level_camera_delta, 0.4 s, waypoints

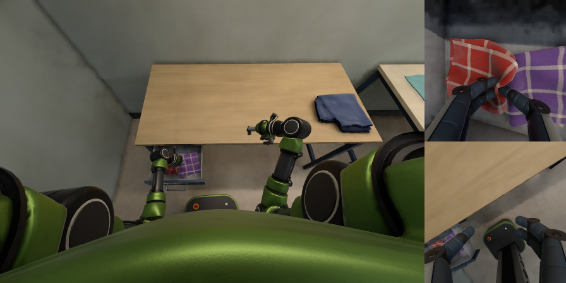R 227 674 340, -1 98 20, 90 10 -42, 70, tips 0 -44 145, 12 42 146, -12 43 147. L -242 953 290, -22 96 14, 97 22 3, 0, tips 0 13 144, 12 -3 146, -12 -3 145. Base. Camera 1706, 0 91 42, 100 0 0

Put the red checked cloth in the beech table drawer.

R500500500500500500501t500501500i500500500m500500500 L508473499496502489569t500530502i500461501m500461501 B500500500
